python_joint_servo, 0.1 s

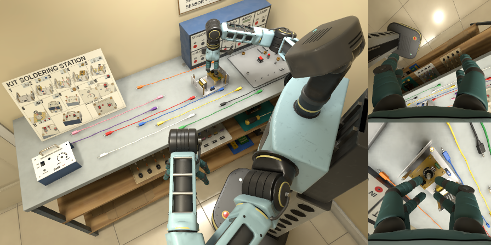R joints 46 59 -39 101 71 -105 -77, 464 -337 99, -3 0 -100, -30 96 0, 21, tips 19 -20 130, 19 17 130, -19 16 130, -19 -16 130. L joints 144 78 -125 143 -69 93 83, 298 244 216, 0 1 -100, 94 35 1, 112, tips 19 66 131, 19 -66 131, -19 -66 131, -19 66 131. Torso joints 664. Base. Camera 137 479 963, 29 -46 -84, -88 -47 -5
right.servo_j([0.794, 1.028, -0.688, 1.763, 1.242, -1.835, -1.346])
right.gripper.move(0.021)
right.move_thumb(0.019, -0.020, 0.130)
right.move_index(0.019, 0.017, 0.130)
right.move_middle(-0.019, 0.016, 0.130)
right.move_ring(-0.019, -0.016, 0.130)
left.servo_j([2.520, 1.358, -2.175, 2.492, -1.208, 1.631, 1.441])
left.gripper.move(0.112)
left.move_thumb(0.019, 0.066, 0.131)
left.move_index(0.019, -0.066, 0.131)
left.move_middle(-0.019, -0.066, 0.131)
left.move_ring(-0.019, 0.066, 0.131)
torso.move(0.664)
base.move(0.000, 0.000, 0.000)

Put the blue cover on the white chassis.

right.servo_j([0.977, 0.959, -0.789, 1.737, 1.291, -1.909, -1.364])
right.gripper.move(0.024)
right.move_thumb(0.019, -0.020, 0.131)
right.move_index(0.019, 0.021, 0.131)
right.move_middle(-0.019, 0.021, 0.131)
right.move_ring(-0.019, -0.021, 0.131)
left.servo_j([2.519, 1.358, -2.176, 2.492, -1.210, 1.630, 1.440])
